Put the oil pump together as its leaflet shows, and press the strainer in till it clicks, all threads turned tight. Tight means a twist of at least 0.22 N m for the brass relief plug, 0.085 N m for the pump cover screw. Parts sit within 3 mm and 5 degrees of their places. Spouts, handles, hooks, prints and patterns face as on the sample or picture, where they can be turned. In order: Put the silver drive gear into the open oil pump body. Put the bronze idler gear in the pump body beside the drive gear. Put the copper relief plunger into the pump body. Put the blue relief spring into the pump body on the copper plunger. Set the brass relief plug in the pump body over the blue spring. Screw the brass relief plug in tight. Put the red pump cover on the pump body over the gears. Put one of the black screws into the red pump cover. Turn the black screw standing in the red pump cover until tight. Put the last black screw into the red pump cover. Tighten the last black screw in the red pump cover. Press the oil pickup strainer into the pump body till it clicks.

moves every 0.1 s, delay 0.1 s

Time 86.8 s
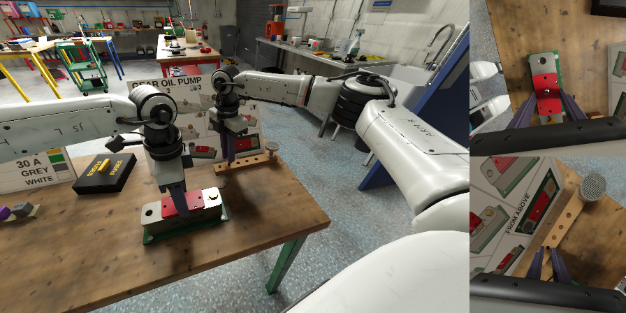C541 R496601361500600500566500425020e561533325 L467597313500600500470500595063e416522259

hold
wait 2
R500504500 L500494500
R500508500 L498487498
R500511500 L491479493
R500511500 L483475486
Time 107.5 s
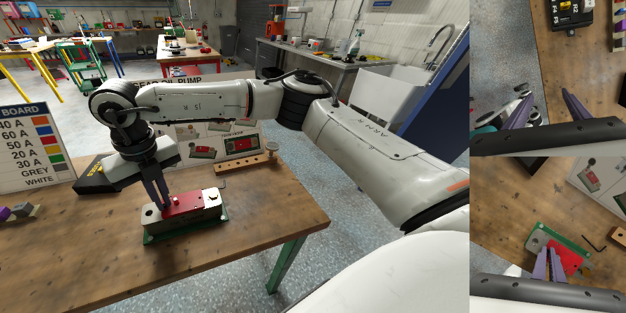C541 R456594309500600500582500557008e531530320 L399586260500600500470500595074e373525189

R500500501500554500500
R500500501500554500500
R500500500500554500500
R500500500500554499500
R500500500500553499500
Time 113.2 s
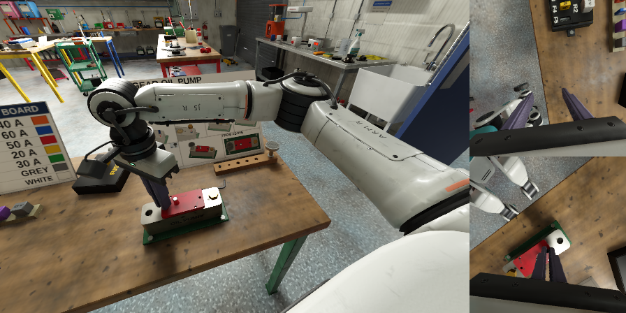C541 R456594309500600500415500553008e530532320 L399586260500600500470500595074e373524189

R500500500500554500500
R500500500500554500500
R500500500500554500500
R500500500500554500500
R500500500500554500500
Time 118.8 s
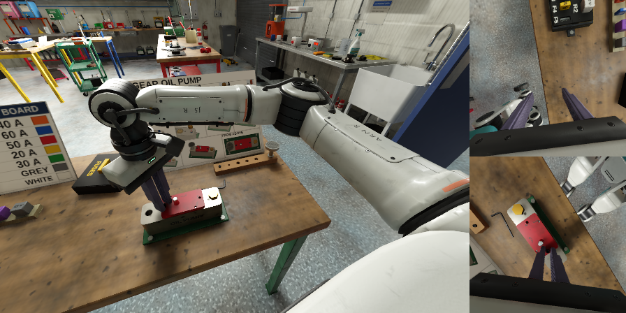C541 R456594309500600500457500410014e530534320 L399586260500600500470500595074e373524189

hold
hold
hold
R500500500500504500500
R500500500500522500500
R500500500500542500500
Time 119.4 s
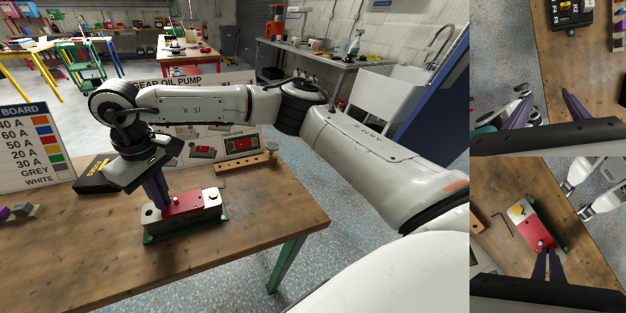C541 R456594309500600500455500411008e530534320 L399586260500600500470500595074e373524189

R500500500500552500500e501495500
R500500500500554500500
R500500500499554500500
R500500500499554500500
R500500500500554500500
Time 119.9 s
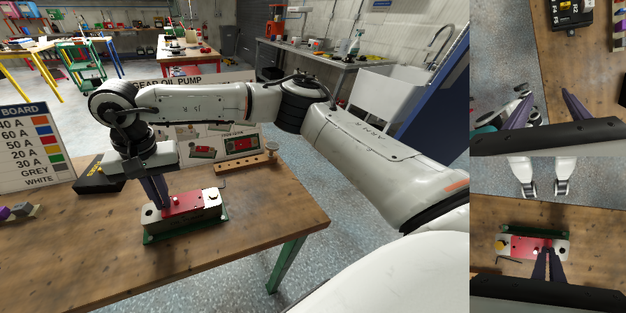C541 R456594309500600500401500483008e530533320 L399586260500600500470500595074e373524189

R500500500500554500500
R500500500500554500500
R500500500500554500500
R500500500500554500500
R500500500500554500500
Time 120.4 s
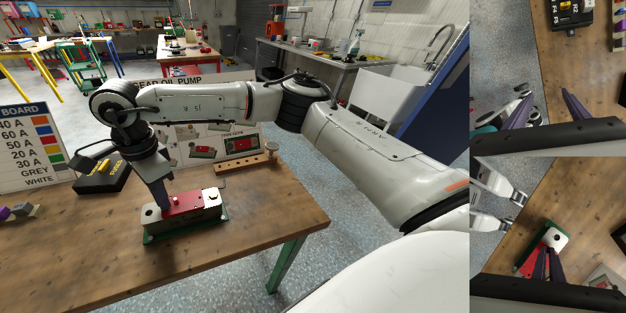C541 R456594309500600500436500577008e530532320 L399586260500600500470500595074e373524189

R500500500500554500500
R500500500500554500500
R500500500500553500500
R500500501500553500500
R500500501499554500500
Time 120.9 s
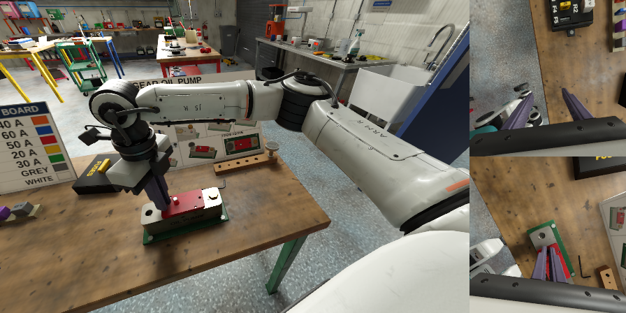C541 R456594309500600500533500594008e531531320 L399586260500600500470500595074e373524189

R500500501499555500500
R500500501500554500500
R500500501500554500500
R500500501500554499500
R500500501500554499500
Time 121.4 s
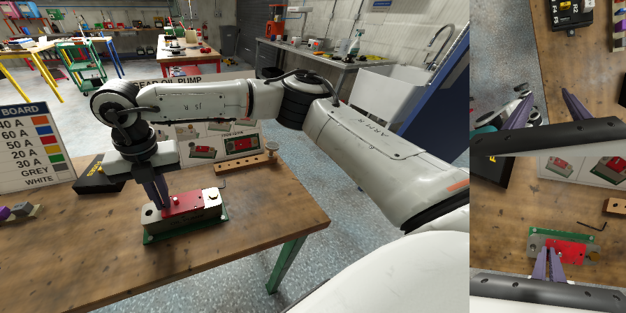C541 R456595309499600500598501520008e531531320 L399586260500600500470500595074e373524189

R500500501500554500500
R500500501500554500500
R500500501500554500500e499492499
R500500500500550500510
R500500501500532499506
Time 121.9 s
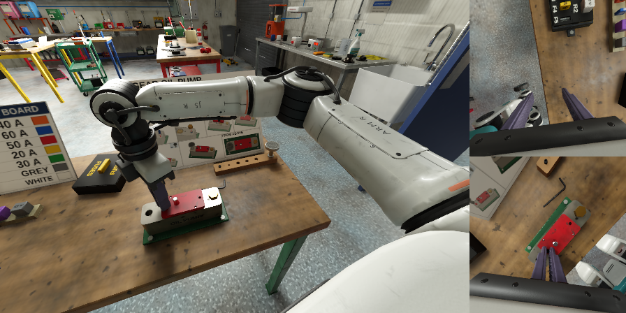C541 R456595309499600499567500426008e531528320 L399586260500600500470500595074e373524189

R500500500500512499500
R500500500
hold
hold
hold
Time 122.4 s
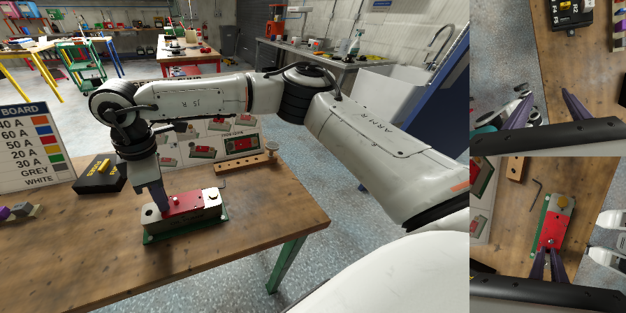C541 R456594309500600500543500410014e530527320 L399586260500600500470500595074e373524189

hold
R500500500500477500500
R500500500500454500500
R500500500500446501500
R500500500500446501500
R500500500501446500500
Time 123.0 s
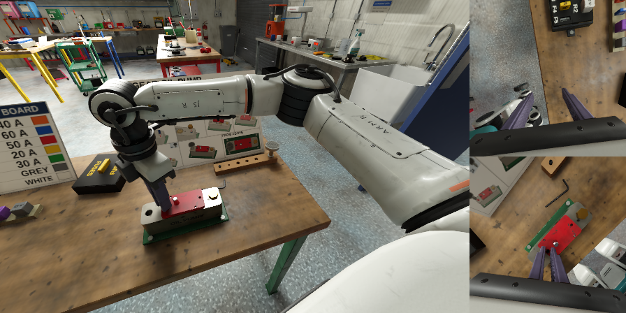C541 R456594309500600499584500446014e531529320 L399586260500600500470500595074e373524189

R500500500501446500500
R500500500500446500500
R500500500500446500500
R500500500500446500500
R500500500500446500500
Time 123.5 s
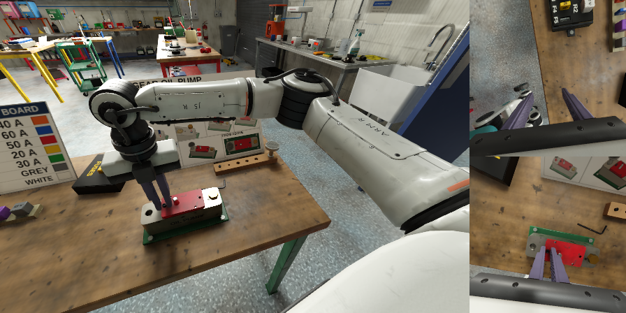C541 R456594309500600500589500545014e530530320 L399586260500600500470500595074e373524189

R500500500500446500500
R500500500500446500500
R500500500500446500500
R500500500500446500500
R500500500500446500500
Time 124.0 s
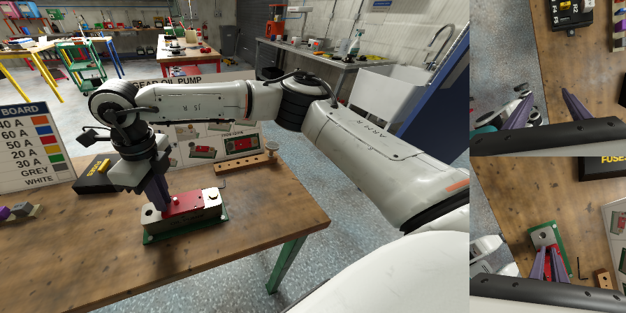C541 R456594309500600500507500600014e530532320 L399586260500600500470500595074e373524189

R500500500500446500500
R500500500500446500500
R500500500500446500500
R500500500500446500500
R500500500500447500500
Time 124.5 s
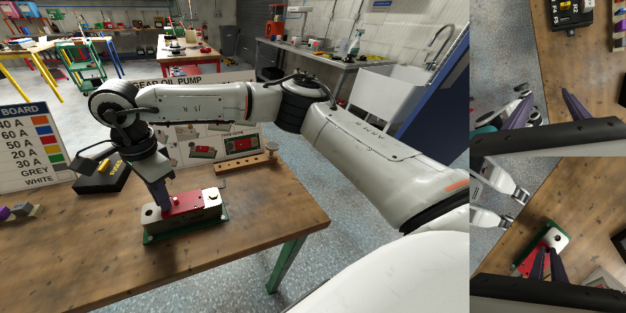C541 R456594309500600500417500556014e530533320 L399586260500600500470500595074e373524189

R500500500500447500500
R500500500500446500500
R500500500500446500500
R500500500500446500500
R500500500500446500500
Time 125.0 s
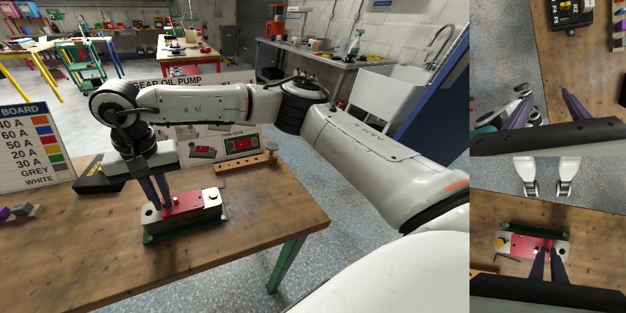C541 R456594309500600500409500458014e530534320 L399586260500600500470500595074e373524189

R500500500500450500500
R500500500500469500500
R500500500500489500500
hold
R500501500500501500486
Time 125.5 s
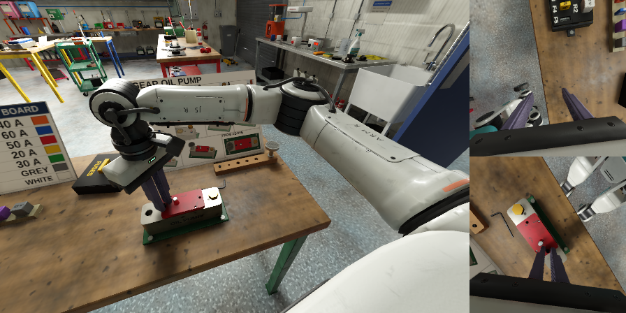C541 R456594309500600500457499409014e530534320 L399586260500600500470500595074e373524189

hold
hold
hold
hold
hold
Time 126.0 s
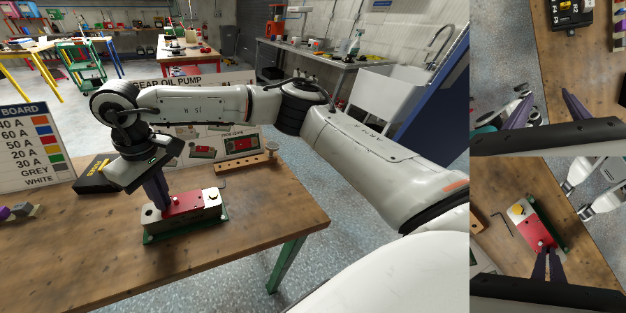C541 R456595309500600500457499410008e530534320 L399586260500600500470500595074e373524189

R500500500500503500500
R500500500500522500500
R500500500500542500500
R500500500500551500500
R500500500500554500500
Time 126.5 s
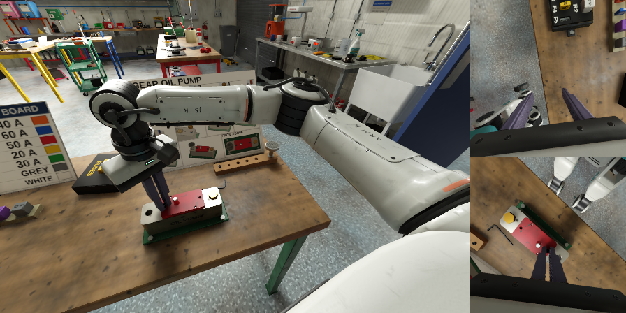C541 R456595309500600500430500429008e530534320 L399586260500600500470500595074e373524189

R500500500500554500500
R500500500500554500500
R500500500499554500500e501495500
R500500500499554500500
R500500500500554500500
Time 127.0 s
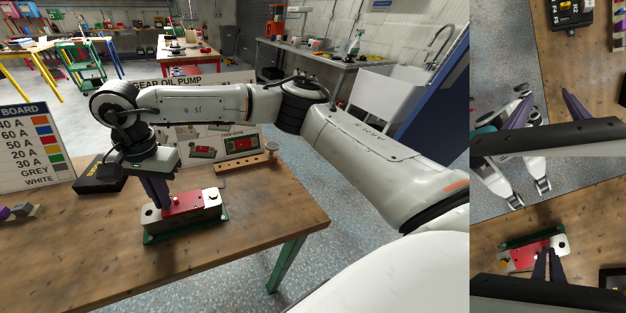C541 R456595309500600500403500524008e530533320 L399586260500600500470500595074e373524189

R500500500500554500500
R500500500500554500500
R500500500500554500500
R500500500500554500500
R500500500500554500500
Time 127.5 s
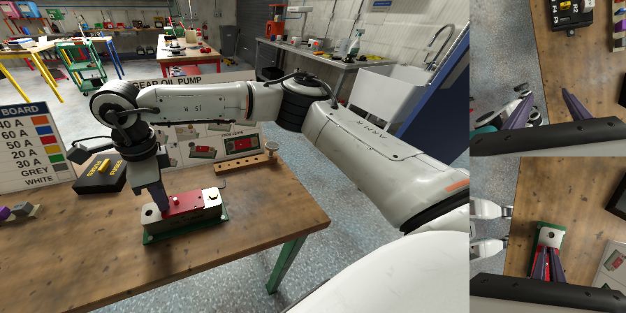C541 R456595309500600500472500596008e531532320 L399586260500600500470500595074e373524189

R500500500500554500500
R500500500500554500500
R500500501499554500500
R500500501499554500500
R500500501500554500500
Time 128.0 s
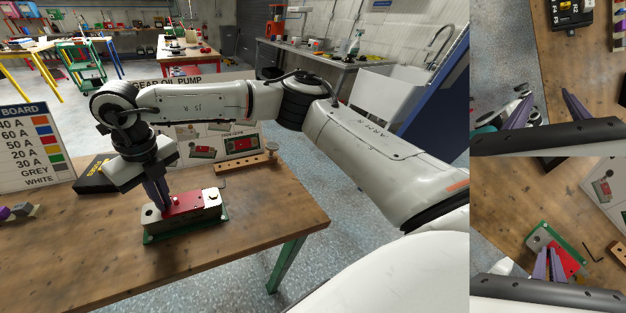C541 R456595309500600500568501573008e531531320 L399586260500600500470500595074e373524189

R500500501500554499500
R500500501500554499500
R500500501501554500500
R500500501501554500500
R500500501500554500500
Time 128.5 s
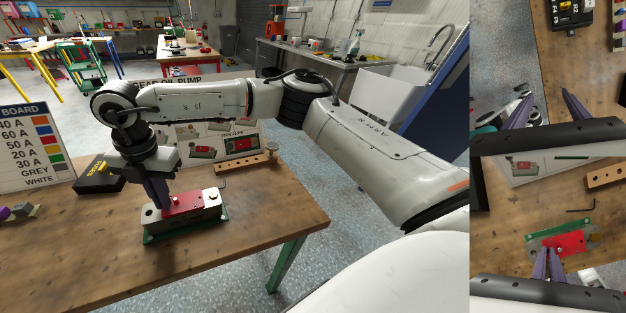C541 R456595309500600500598500478008e531530320 L399586260500600500470500595074e373524189

R500500501500554500500
R500500501500550500510
R500500500500531500506
R500500500500511500500
hold
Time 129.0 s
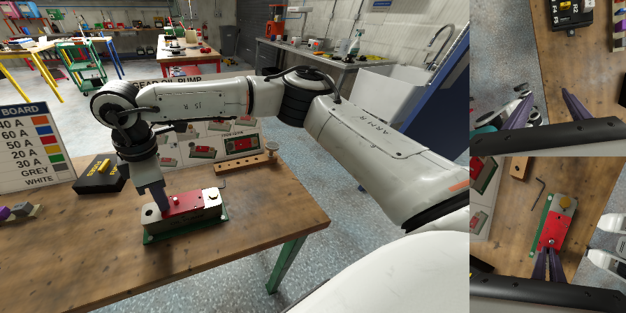C541 R456595309499600500545500411011e531529320 L399586260500600500470500595074e373524189

R500500500500500500500
hold
hold
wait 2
R500500500500477500500
R500500500500454500500
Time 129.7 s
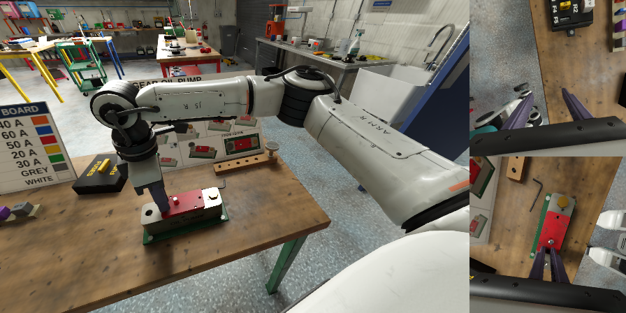C541 R456595309499600500548500412014e531529320 L399586260500600500470500595074e373524189

R500500500500447500500
R500500500500446500500
R500500500500446500500
R500500500501446500500
R500500500501446500500
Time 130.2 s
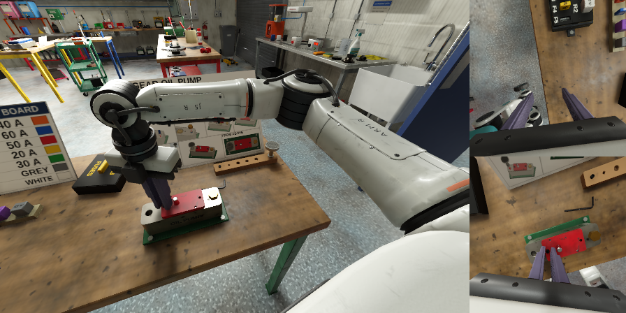C541 R456595309500600500600500494014e531530320 L399586260500600500470500595074e373524189

R500500500500446500500
R500500500500446500500
R500500500500446500500
R500500500500446500500
R500500500500446500500
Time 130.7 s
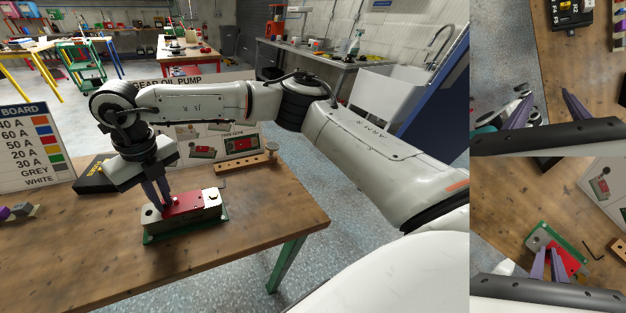C541 R456595309500600500555500583014e530532320 L399586260500600500470500595074e373524189

R500500500500446500500
R500500500500446500500
R500500500500446500500
R500500500500446500500
R500500500500446500500
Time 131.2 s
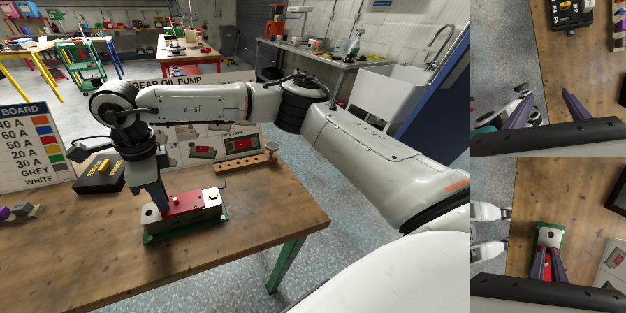C541 R456595309500600500456500590014e530533320 L399586260500600500470500595074e373524189

R500500500500446500500
R500500500500446500500
R500500500500447500500
R500500500500447500500
R500500500500446500500
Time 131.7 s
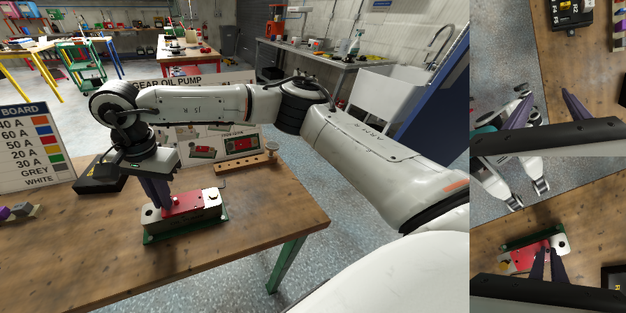C541 R456595309500600500400500509014e530534320 L399586260500600500470500595074e373524189

R500500500500446500500
R500500500500446500500
R500500500500446500500
R500500500500450500500
R501500500500469500500
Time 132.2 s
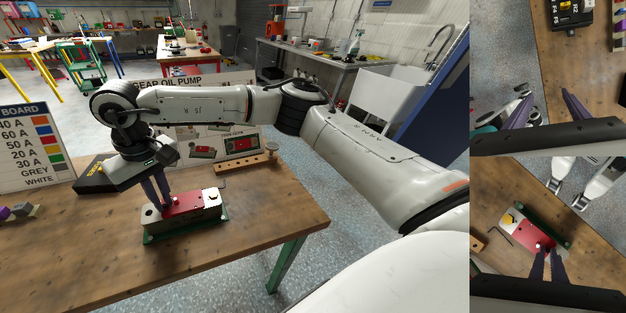C541 R456595309500600500441500419014e530534320 L399586260500600500470500595074e373524189

R501500500500489500500
R500500500
R499500500500501500486
hold
hold
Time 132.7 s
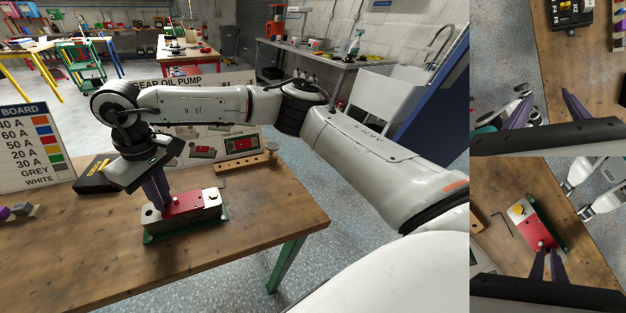C541 R456595309500600500457499410014e530534320 L399586260500600500470500595074e373524189

hold
hold
hold
R501500500500503500500
R501500500500522500500
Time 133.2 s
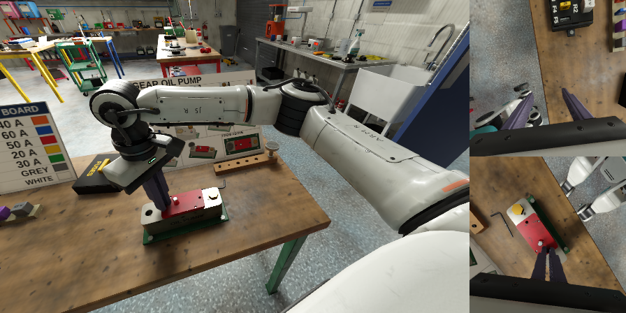C541 R456595309500600500456499410008e530534320 L399586260500600500470500595074e373524189

R501501500500543500500
R500501500500551499500
R500500500500553499500e498495499
R500500500500554500500
R500500500500554500500
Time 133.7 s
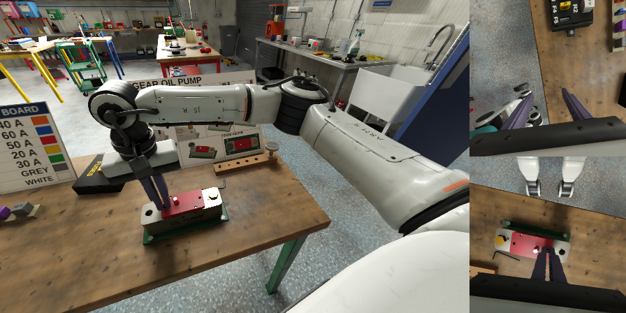C541 R456595309500600500404500473008e530533320 L399586260500600500470500595074e373524189

R500500500500554500500
R500500500500554500500
R500500500500554500500
R500500500500554500500
R500500500500554500500
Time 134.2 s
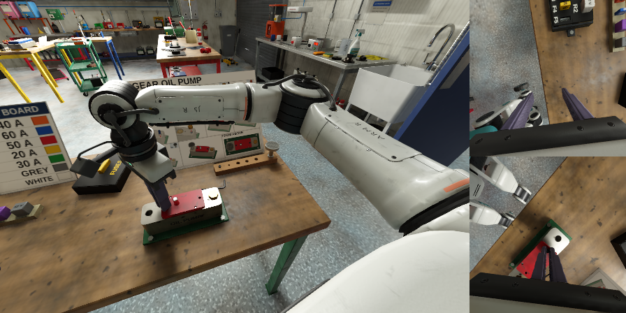C541 R456595309500600500428500569008e530533320 L399586260500600500470500595074e373524189

R500501500500554500500
R500500500500554500500
R500500500500554500500
R500500500500554500500
R500500501500554500500
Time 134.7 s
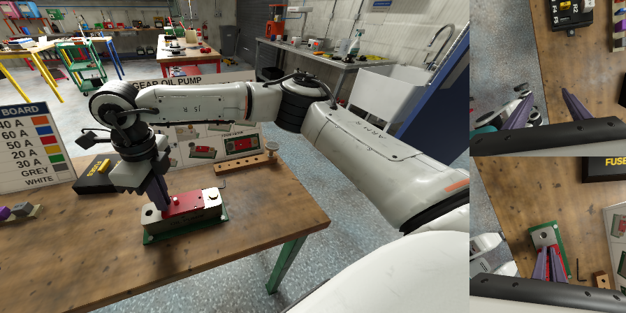C541 R456595309500600500523500597008e530532320 L399586260500600500470500595074e373524189

R500500501500554500500
R500501501500554500500
R500500501500554500500
R500500501500554500500
R500500501500554500500
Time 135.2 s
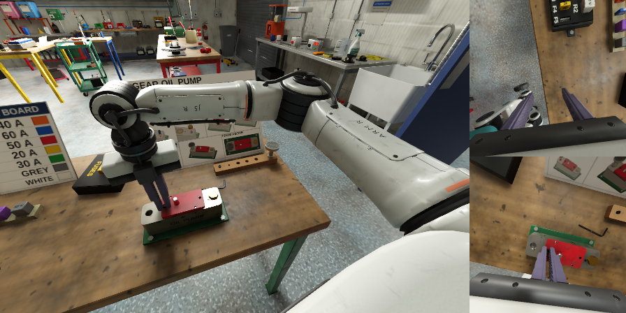C541 R456595309500600500595500530008e530532320 L399586260500600500470500595074e373525189

R500501501500554500500e502494500
R500501500500554500500
R500501500500555500500
R500501500500555500500
R500501500500551500500
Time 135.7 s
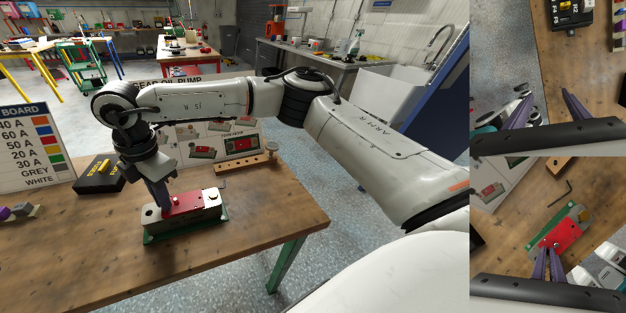C541 R456595310500600500574500433009e531529320 L399586260500600500470500595074e373524189

R499500500500531500500
R499500500500511500500
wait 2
R499500500500499500510
R499500500500499500507
hold
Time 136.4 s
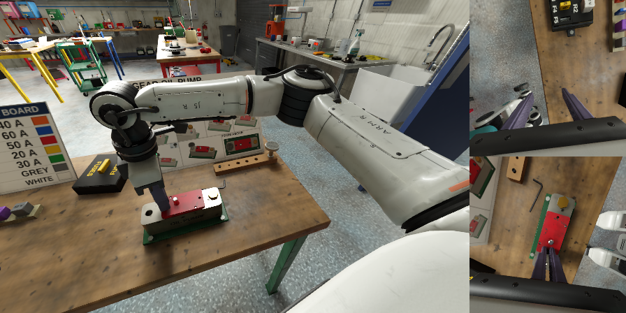C541 R456595309500600500544500410008e530529320 L399586260500600500470500595074e373525189

hold
hold
hold
hold
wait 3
R501494500
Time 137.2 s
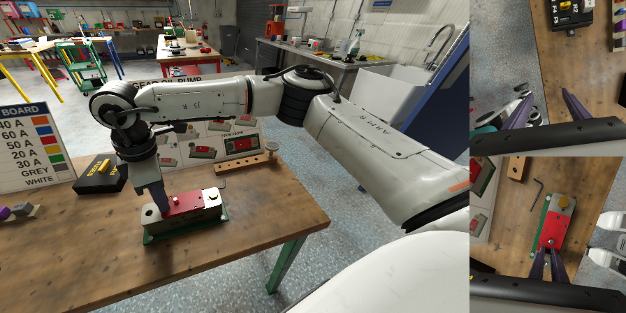C541 R456595309500600500544500410015e530529320 L399586260500600500470500595074e373525189

R502486502500500500505
R505478508500499500500
R510474516500498500500
R517479527500496500500
R523487536500495500500
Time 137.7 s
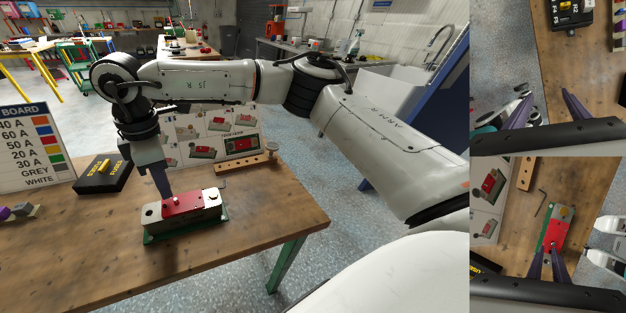C541 R459585315500600500546500411020e533524320 L399586260500600500470500595074e373525189

R526494541500495500500
R527498542500495500500
R526500541500494500500
R526501542500494500500
R527502542500495499500
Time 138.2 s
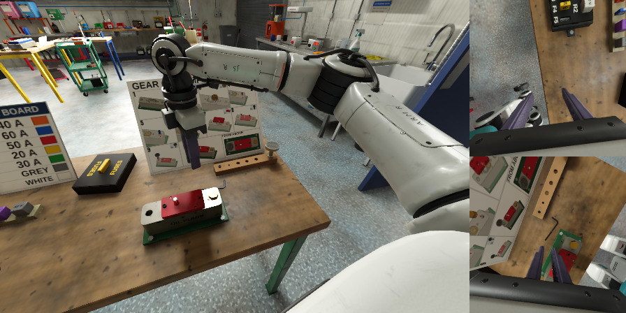C541 R474582337499600499556500417020e546525323 L399586260500600500470500595074e373525189

R526505541501495499500
R523515537501495500500
R519525531501495500500
R513532521501495500500
R506534510500496500500
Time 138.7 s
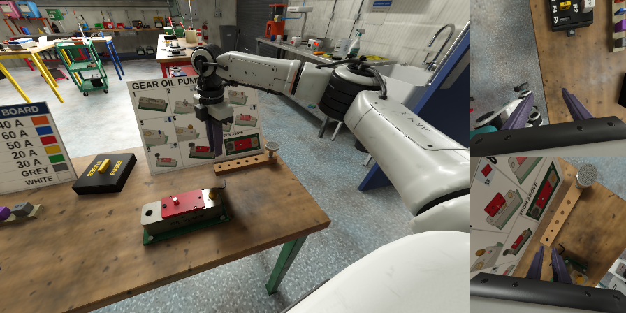C541 R486591357500600500563500423020e553529324 L399586260500600500470500595074e373525189

R502527503500498500500
R500517500501499500500
R499508500
R499502500
hold
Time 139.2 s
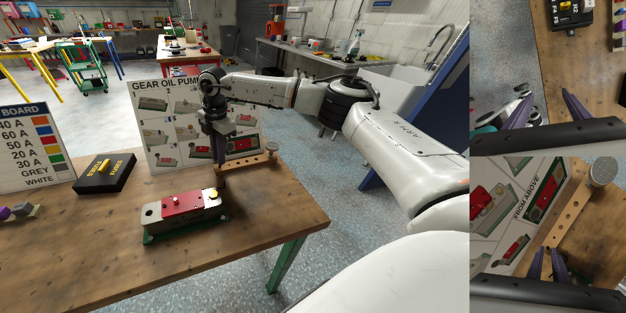C541 R487601359500600500566500425020e555535325 L399586260500600500470500595074e373525189

hold
R500500500
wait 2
R500504500
R500508500
R500511500
R500511500
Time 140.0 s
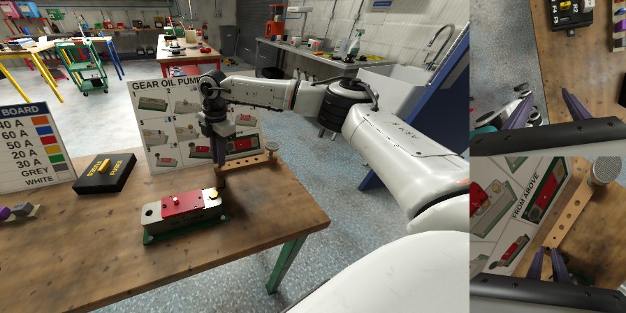C541 R487604359500600500566500425020e555535325 L399586260500600500470500595074e373525189

R500509500
R500507500
hold
hold
R500500500500500500480
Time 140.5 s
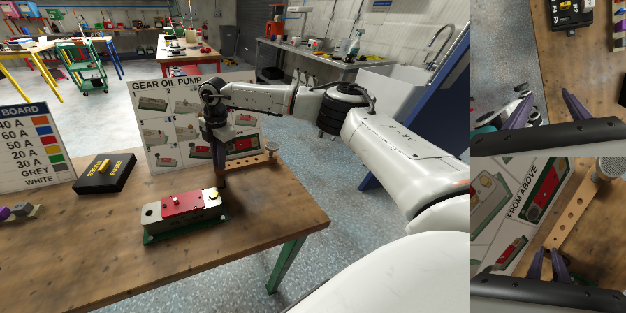C541 R487608359500600500566500425020e554537325 L399586260500600500470500595074e373525189

hold
hold
hold
hold
hold
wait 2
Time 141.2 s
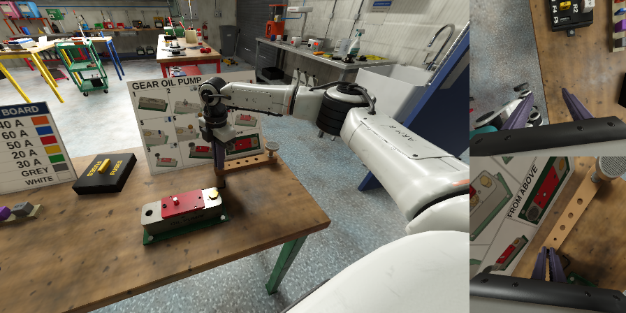C541 R487608359500600500566500425008e554537325 L399586260500600500470500595074e373525189

R500494500
R500487500500499500500
R500478499500496500500
R499471497500492500500
R498467490500487500500
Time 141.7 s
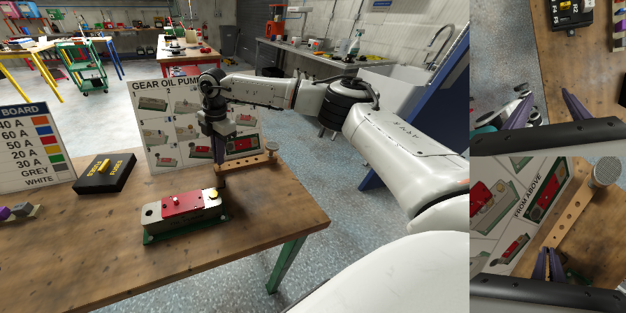C541 R487600358500600500569500428008e555535325 L399586260500600500470500595074e373524189

R496467482500483500500
R494475472500481500500
R491484463499481500500
R491493460499482499500
R491498459499482500500
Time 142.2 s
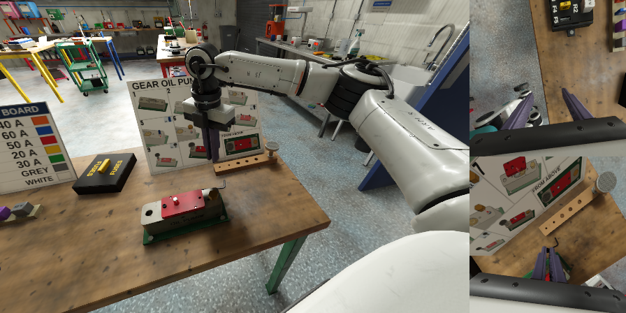C541 R484587344500600500589501455008e556528325 L399586260500600500470500595074e373525189

R490500458499481500500
R490501458499482500500e496496499
R491503461500483500500e493496499
R492504466500485500500e492501500
R495506477499490500500
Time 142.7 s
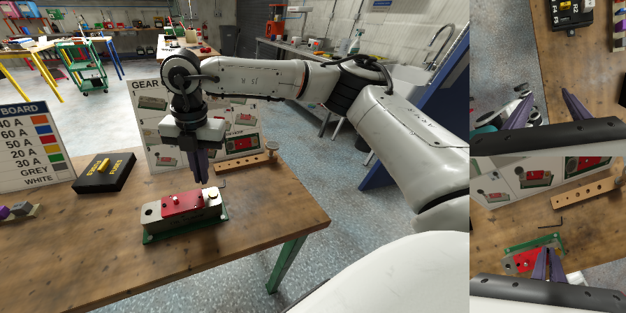C541 R479587322500600501599500488008e554526324 L399585260500600500470500595074e373524189

R497507486499495500500
R498505493499498500500
hold
hold
hold
hold
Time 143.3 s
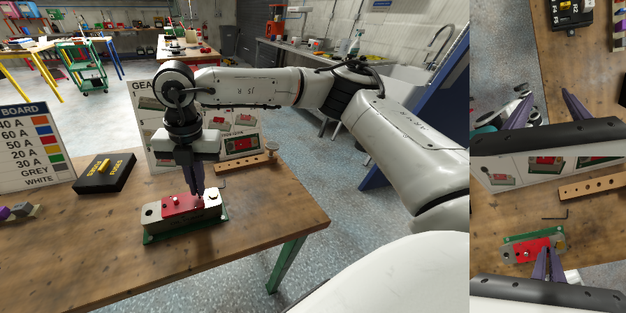C541 R477589316500600500600500495008e552528324 L399586260500600500470500595074e373524189

R500501500
R500503500
R500505500
R500505500
R501505500
R501505500
